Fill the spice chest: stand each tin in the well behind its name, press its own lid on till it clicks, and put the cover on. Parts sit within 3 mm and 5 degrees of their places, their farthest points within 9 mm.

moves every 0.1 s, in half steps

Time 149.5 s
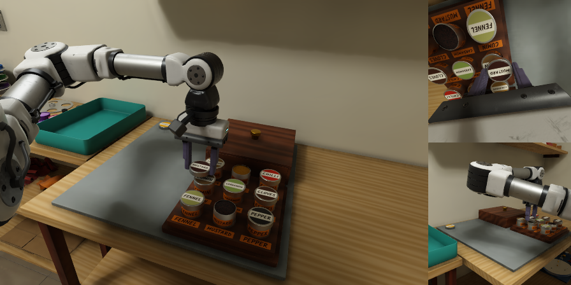C528 R497590372500600501405500533052e409537399

R550502403
R550506407
R546508413
R533512435
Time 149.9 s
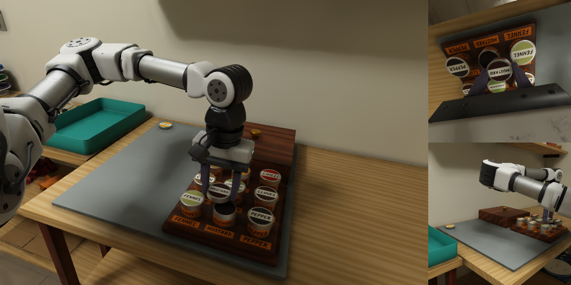C528 R506591355500600500405500533052e428533399

R519514462
R508510484
hold
hold
R500500502500498500500
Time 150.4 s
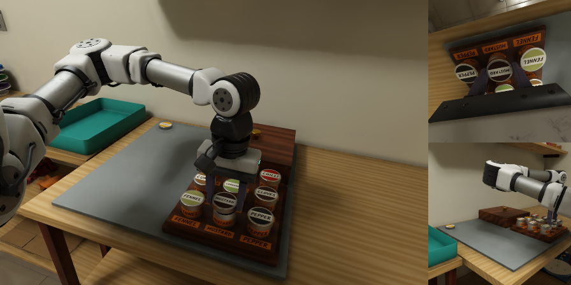C528 R509593349500600500405500533052e434534399

hold
hold
hold
R502500498
R502504496
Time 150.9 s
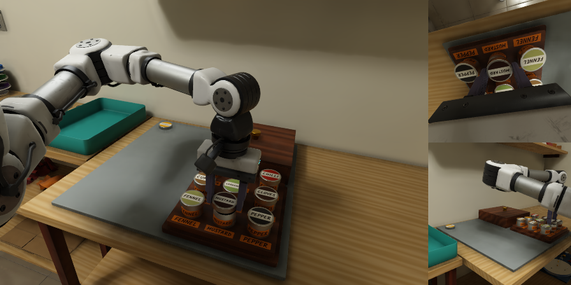C528 R509593349500600500405500532052e434534399

R502508496
R500510498
R500512500
R500512502
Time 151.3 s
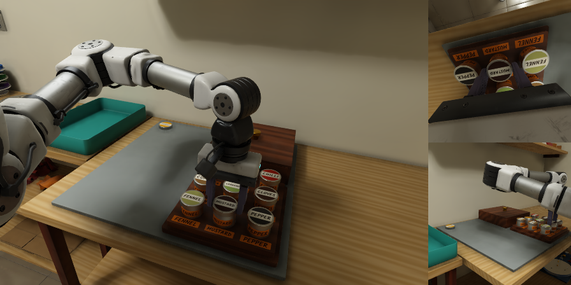C528 R510595349500600500405500532052e435534399

R500508500
R500504500
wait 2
R500508500
R500514500
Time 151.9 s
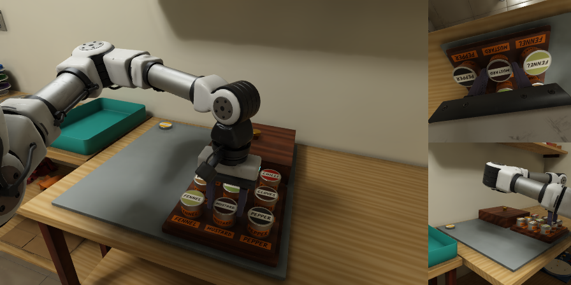C528 R510596349500600500405500532052e435535399

R500522500
R500526502
R500526502
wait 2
R500514502
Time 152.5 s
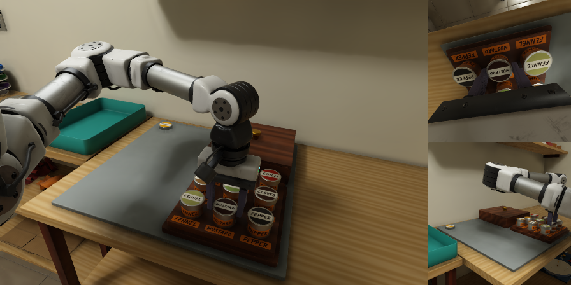C528 R510596349501600500405501532052e435535399

R500504502500500502513
R500500502
hold
hold
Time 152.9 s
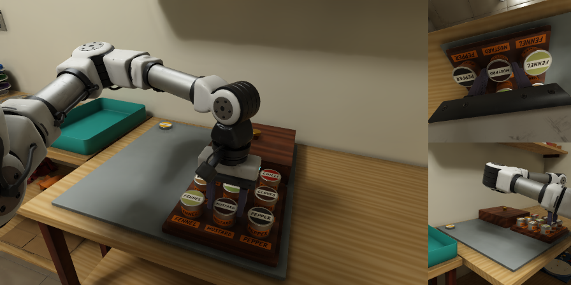C528 R510596349500600500405500532052e435535399

hold
hold
hold
hold
R498480502
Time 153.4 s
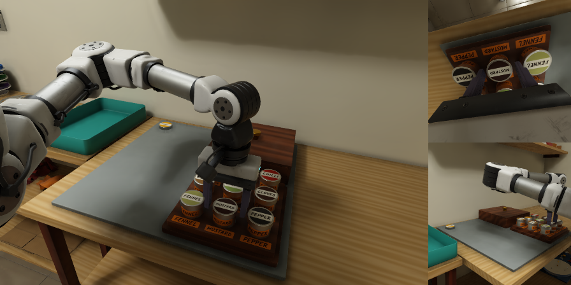C528 R510596349500600500405500532065e435535399

R496460510
R487452534
R477456561
R468472585
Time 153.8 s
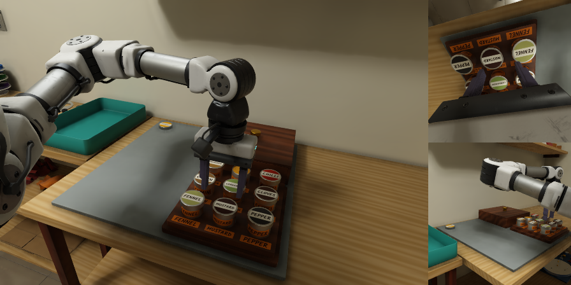C528 R508588354500600500405500532065e427532399

R464490597
R462500601
R462502601
R462502601
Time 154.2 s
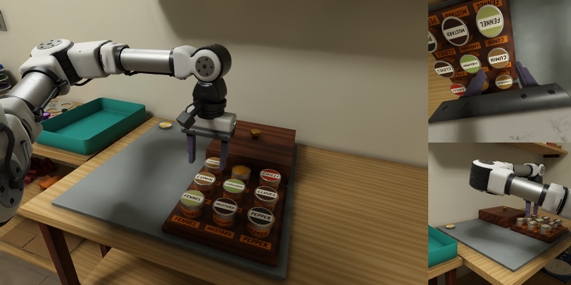C528 R498586378500600500405500532065e411536399

R462500601
R462500601
R462500601
R464500601
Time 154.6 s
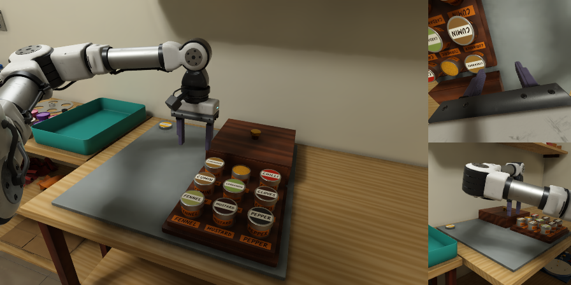C528 R489586400500600500405500532065e400539397

R464500601500502498500
R462502601
R462502601
R464502601
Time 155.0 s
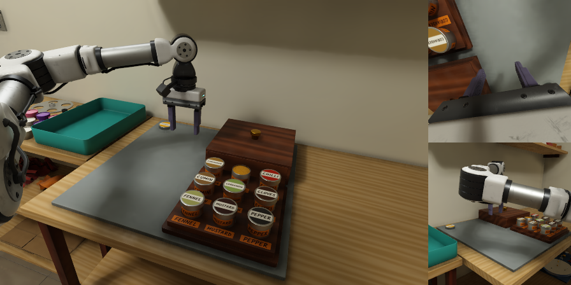C528 R481586422501600499406501533065e395541396

R464504601
R464508599
R464510599
R464514599
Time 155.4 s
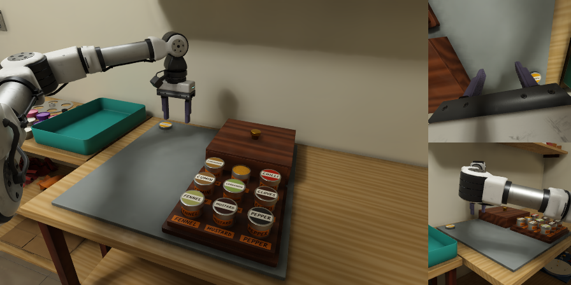C528 R472587444501600499406501533065e396542397

R466520601
R468526599
R468534595
R472546583
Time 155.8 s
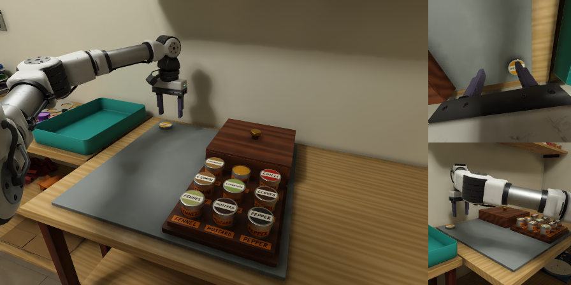C528 R463593465500600499406500533065e403545399

R478556568
R487552542
R496538520
R500520506
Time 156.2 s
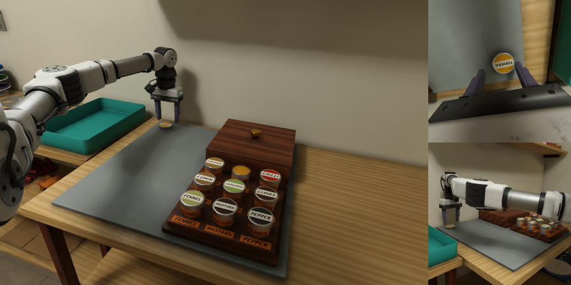C528 R459603475500600500406500533065e409550401

R502506502
hold
hold
hold
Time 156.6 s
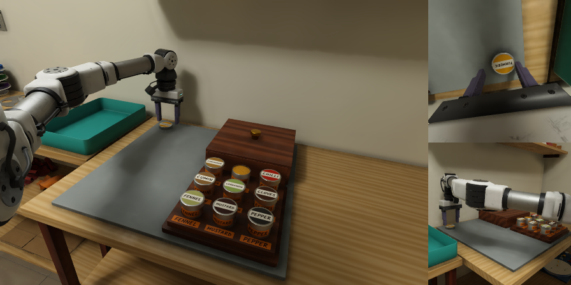C528 R460604475500600500406500533065e409550401

R490500500
R480502500
R484512500
R496522500
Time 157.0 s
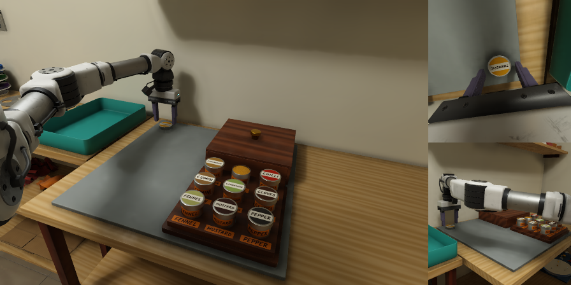C528 R457605475500600500406500533065e407551400

R500524500
R500520500
R500512500
hold
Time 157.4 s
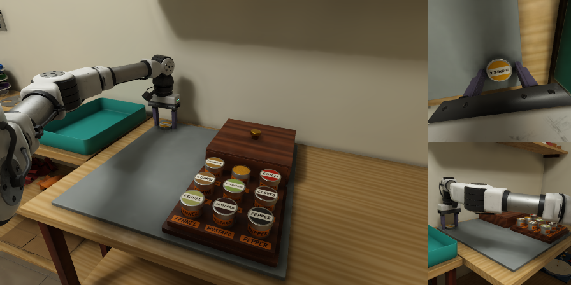C528 R457609475500600500406500533065e406553400

hold
R500500500500500500470
hold
hold
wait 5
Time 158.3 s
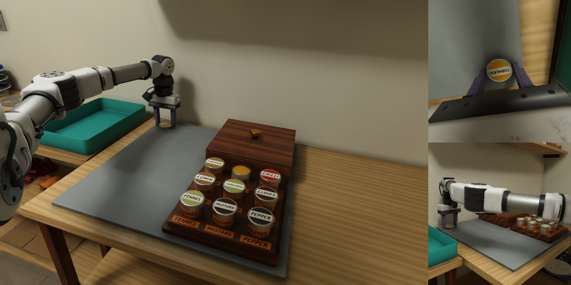C528 R457609475500600500406500533052e406553400

hold
hold
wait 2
R502478494
R508456486
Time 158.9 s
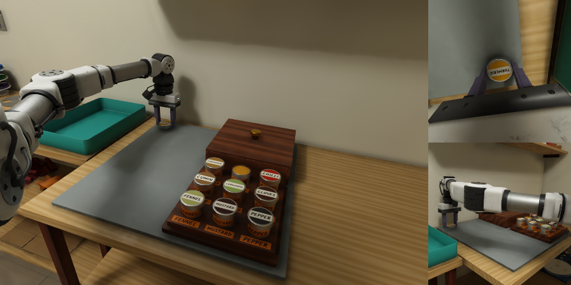C528 R457606474500600500406500533052e406552400

R525440463
R541438439
R554448421
R558462413
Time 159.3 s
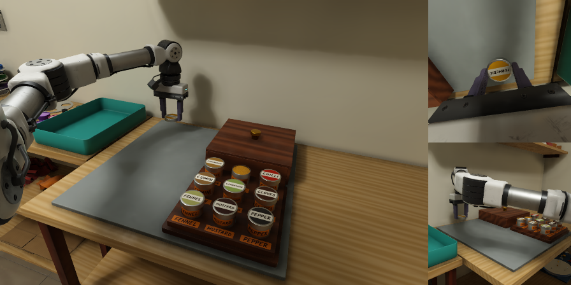C528 R467594461500600501405500533052e402546399

R562476409e494494498
R564484407498498500500
R564488405
R564492405
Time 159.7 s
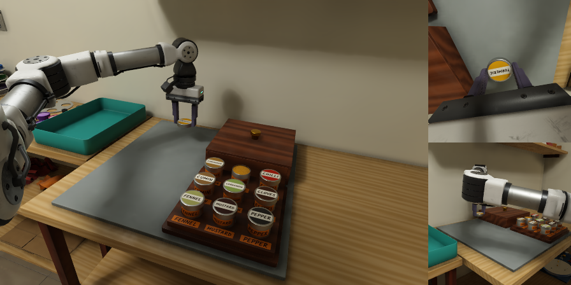C528 R481591441500600501405500532052e402544399

R564496405
R564498407
R564500407
R564500407
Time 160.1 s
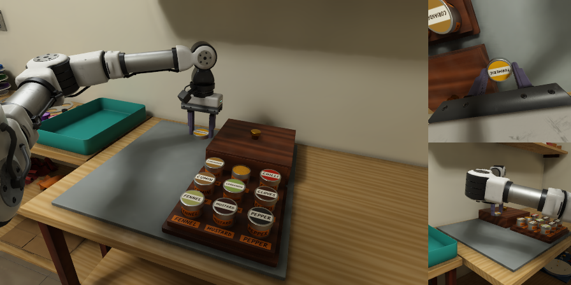C528 R494591423500600500405500532052e407543400

R564500407500500500500
R564500407
R564500407e558504505
R562500407e560504503
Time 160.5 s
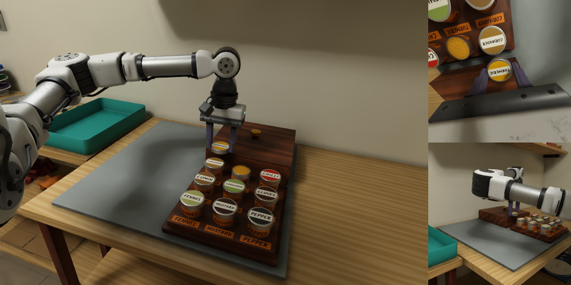C528 R508590403500600501405500532052e419542401

R562502409e562498499
R556504417
R541508439
R525512463
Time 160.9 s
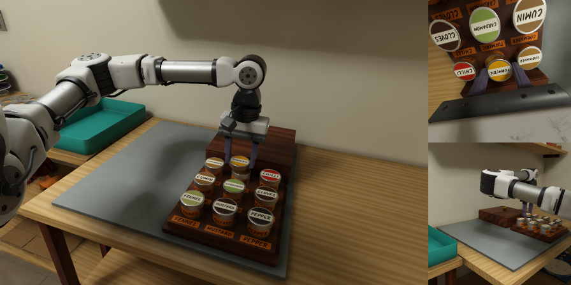C528 R520591386500600500405500532052e432542401

R510508484
hold
R500500500
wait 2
R500502502
R498504502
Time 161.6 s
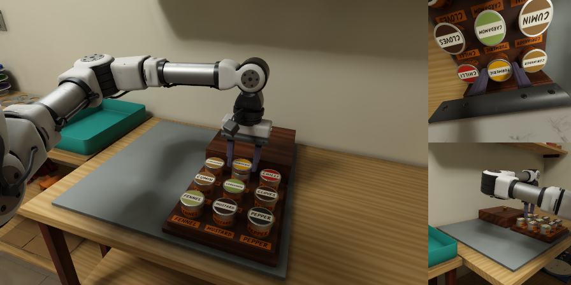C528 R522593384501600500405500532052e433542400

R498508502500498500500
R500512500
R500512500
R500512500
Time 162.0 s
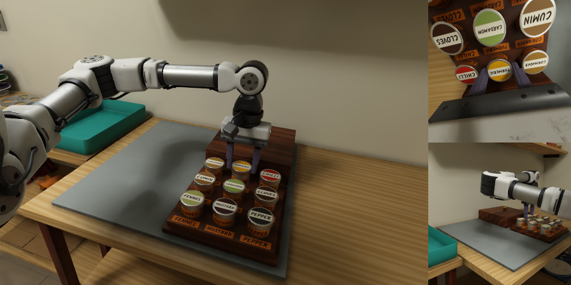C528 R521594384501600500405501531052e433543401

R500514500
hold
R500502502
hold
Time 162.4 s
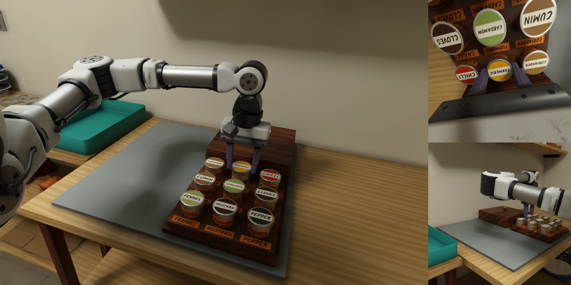C528 R521594384501600500405501531052e433543401

hold
R500502500500500500500
hold
hold
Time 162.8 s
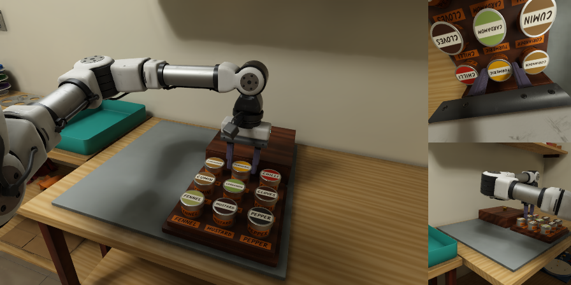C528 R522594384501600500405501531052e433543401

R500502500
R500504500
hold
hold
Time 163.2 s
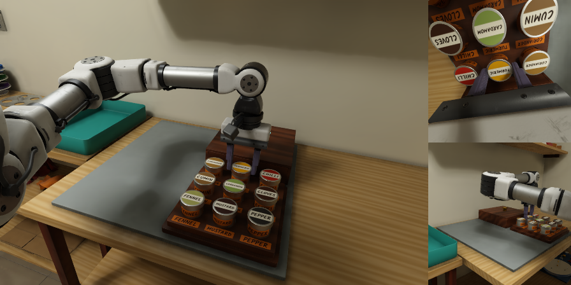C528 R522595384501600500405501531052e433543401

hold
R500502500
R500506500
R500508500
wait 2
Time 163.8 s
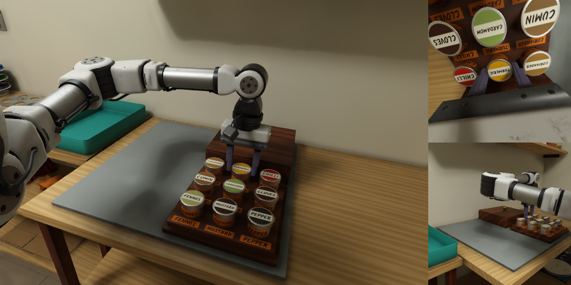C528 R522596384501600500405501531052e433544401

R498508502
R498516502
R500522500
R500526500500500502500
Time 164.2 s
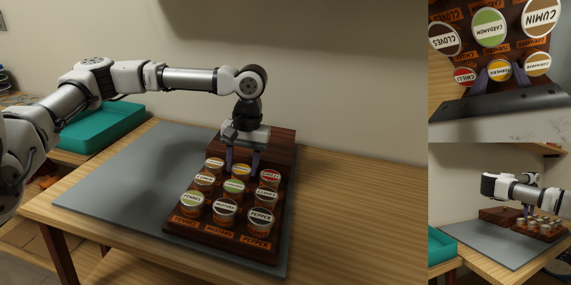C528 R521596384501600500405501531052e433544401

R500526502
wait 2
R500514502
R498504502500500502513
R498502502
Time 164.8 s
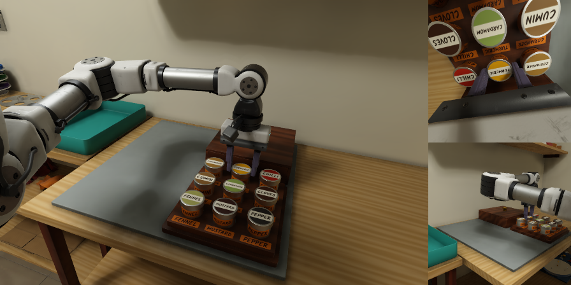C528 R522596384501600500405501531052e433544401

hold
hold
hold
hold
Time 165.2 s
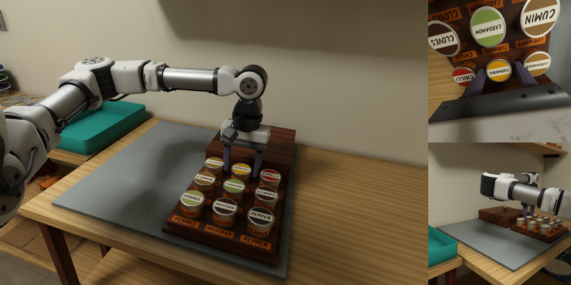C528 R521596384500600500405500531065e433544401

hold
hold
R502482504
R506462512500502500500
R517450538
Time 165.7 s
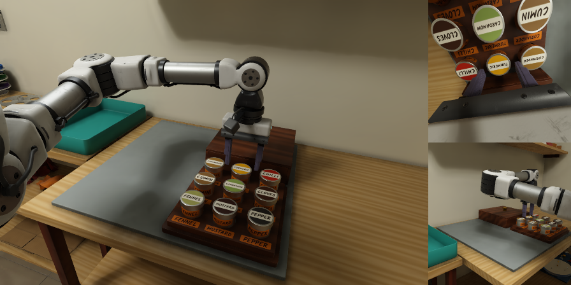C528 R522592385500600500405500532065e433542400

R527452565500502500489
R534464585
R538480593500502500500
R540494597
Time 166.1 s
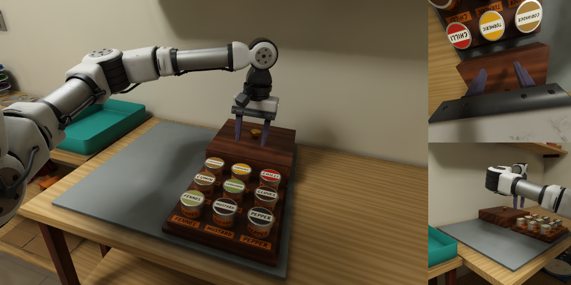C528 R529584405500600500406500533054e439539399

R540500597
R538502593500502498500
R534502585
R525502565
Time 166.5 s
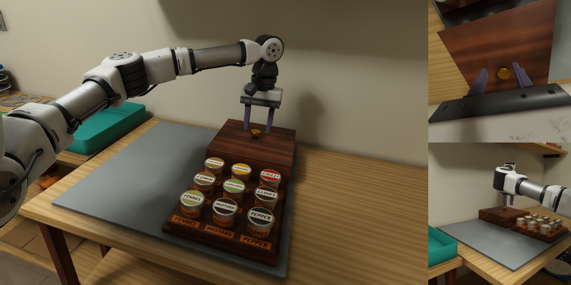C528 R537584424500600499406501534054e451539396

R517502540
R508500520502502500500
R502500506
R500500500502500500500
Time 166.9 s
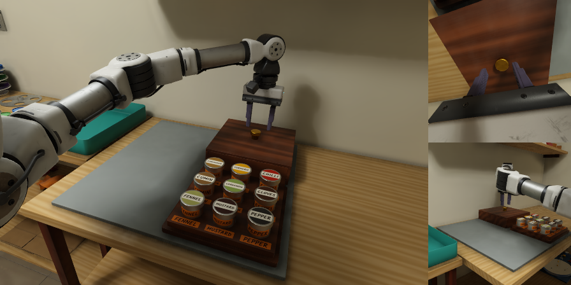C528 R538584428500600500406500535054e455539395

hold
R500502500
R494512500500498500500
R490524502500496500500
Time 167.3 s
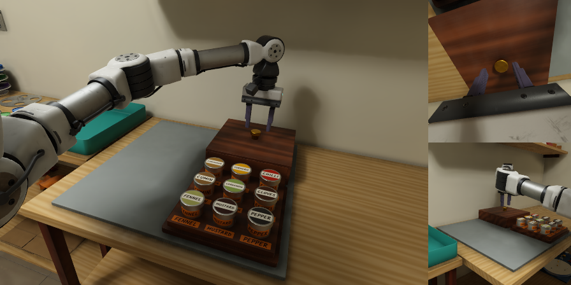C528 R537586428500600500406500534054e454540395

R492532502
R496536502
R500530500
R500520500
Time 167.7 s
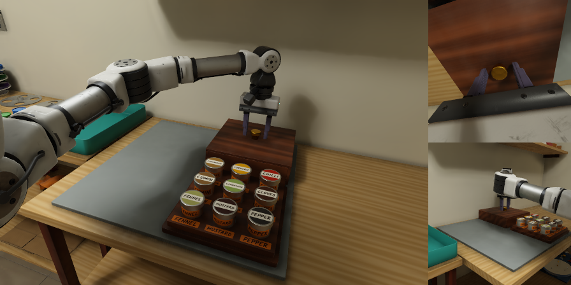C528 R536592428500600500406500533054e452543396

R500510500
R500504500
hold
R500500500500500500460
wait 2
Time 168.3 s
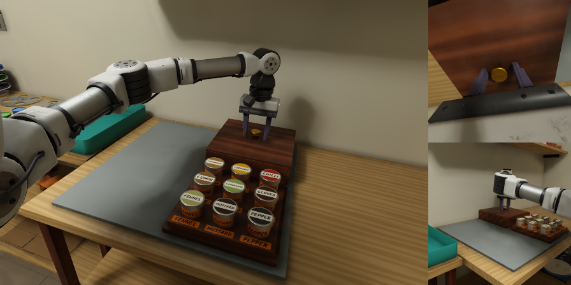C528 R536593428500600500406500533054e452544396

hold
hold
hold
hold
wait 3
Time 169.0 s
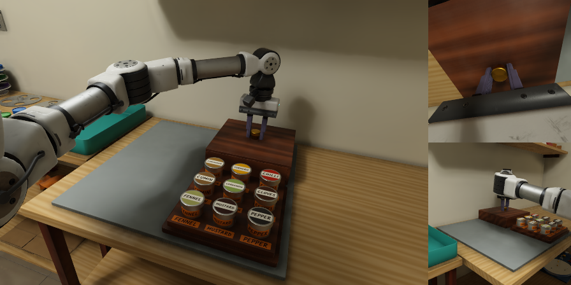C528 R536593428500600500406500533031e452544396

R500482498
R500460496
R496430490
R491408478
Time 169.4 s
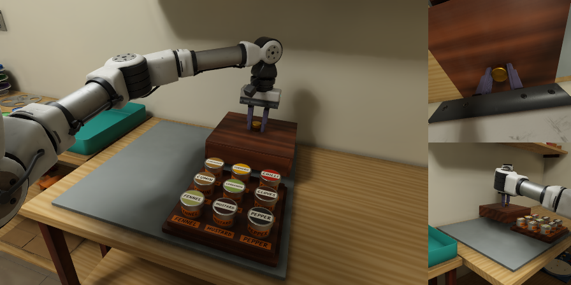C528 R536583427500600500406500533031e452540396

R485410456
R477430435
R470460419
R466484409
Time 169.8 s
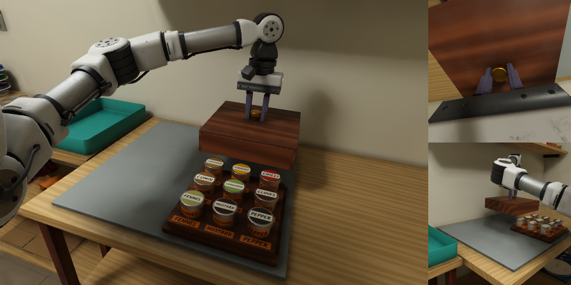C528 R532572414500600500405500533031e445532396

R464496405
R464498403
R466498403
R466500403
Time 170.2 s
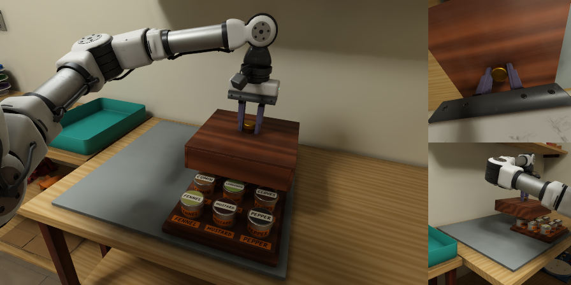C528 R524571391501600500405501533031e436531398

R464502403
R464502403500500500500e486500502
R468506409
R472510419
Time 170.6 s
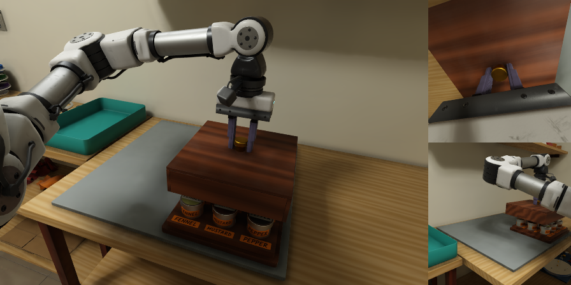C528 R517573371501600501405501532031e432530398

R479512442
R489514466
R496510486
hold
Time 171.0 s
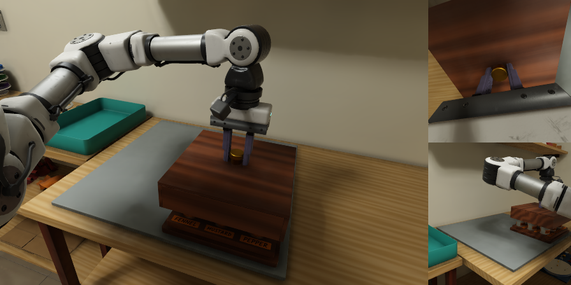C528 R515576364501600500405501533031e432531398

hold
hold
R500504498
R500512498
R500522500
